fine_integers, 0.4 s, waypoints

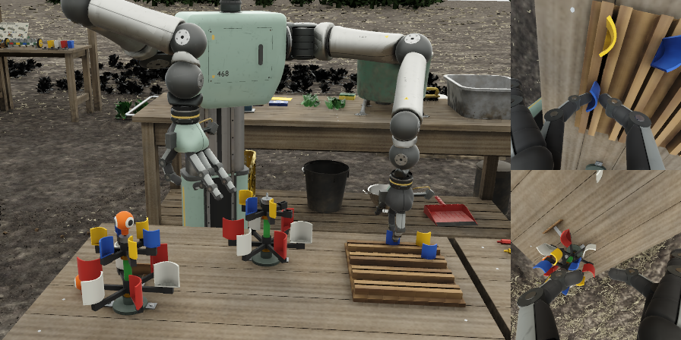R 554 -289 1134, -1 0 -100, 82 57 -1, 34, tips 0 -27 129, 23 102 129, 0 25 131, -23 101 131. L 516 305 905, -9 4 -100, 93 -35 -10, 10, tips 0 14 145, 23 -102 129, 0 -14 147, -23 -103 129. Base. Camera 1661 -599 1550, -87 37 -31, 39 92 1
55374,-28931,113390,-14609,-27724,142,3435,0,-2707,12879,2303,10238,12930,0,2498,13078,-2303,10092,13074,51563,30516,90508,-25087,-17462,817,960,0,1376,14522,2303,-10222,12928,0,-1354,14687,-2303,-10256,12899,0,0,0

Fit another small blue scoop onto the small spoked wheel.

55383,-28948,113390,-14610,-27723,139,3453,0,-2726,12892,2303,10199,12981,0,2561,13043,-2303,10317,12854,51566,30505,90526,-25094,-17469,811,0,0,638,14523,2303,-10189,12956,0,-484,14604,-2303,-10287,12902,-6,8,-2
